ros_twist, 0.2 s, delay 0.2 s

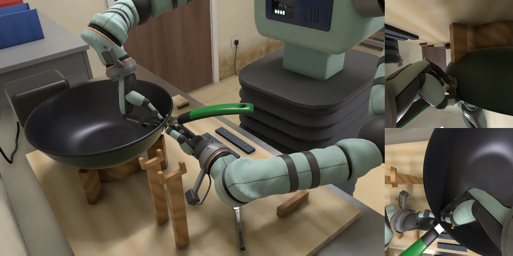R 508 -33 1018, -42 78 -46, 44 -27 -86, 0, tips 12 34 104, 18 41 105, 3 40 105. L 496 -19 1007, 35 -77 54, 63 62 47, 6, tips 15 -26 90, 15 -52 91, 5 -37 60. Base. Camera 832 484 1397, -52 -65 -56, -75 66 -7

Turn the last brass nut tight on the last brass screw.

right_twist: {linear: {x: 0.000, y: 0.000, z: 0.000}, angular: {x: 0.00, y: 0.00, z: 0.00}}
right_gripper: {position: 0.000}
right_thumb: {thumb_x: 0.000, thumb_y: 0.000, thumb_z: 0.000}
right_index: {index_x: 0.000, index_y: 0.000, index_z: 0.000}
right_middle: {middle_x: 0.000, middle_y: 0.000, middle_z: 0.000}
left_twist: {linear: {x: -0.004, y: -0.004, z: -0.006}, angular: {x: 0.00, y: 0.02, z: -0.01}}
left_gripper: {position: 0.001}
left_thumb: {thumb_x: 0.000, thumb_y: -0.019, thumb_z: 0.000}
left_index: {index_x: 0.008, index_y: 0.027, index_z: -0.004}
left_middle: {middle_x: 0.000, middle_y: 0.001, middle_z: 0.012}
cmd_vel: {linear: {x: 0.000, y: 0.000}, angular: {z: 0.00}}
